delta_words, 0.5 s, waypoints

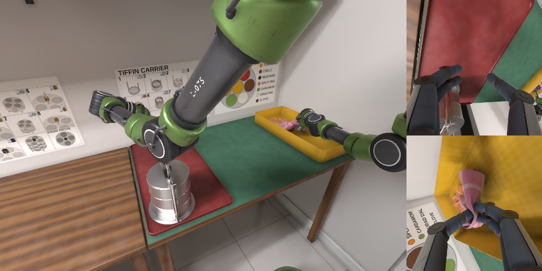R 507 494 938, 10 69 72, -11 73 -68, 0, tips 0 -8 143, 12 7 145, -12 8 145. L -222 397 683, 34 93 16, 66 -35 66, 45, tips 0 32 146, 12 -30 147, -12 -30 147. Base. Camera 570, -2 50 87, 100 4 0

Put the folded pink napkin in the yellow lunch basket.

R down 5 near 5 tipaway 1 cw 1t500514492i500488494m500489495 L right 0 open 1t500500500i500500500m500499500 B500500500
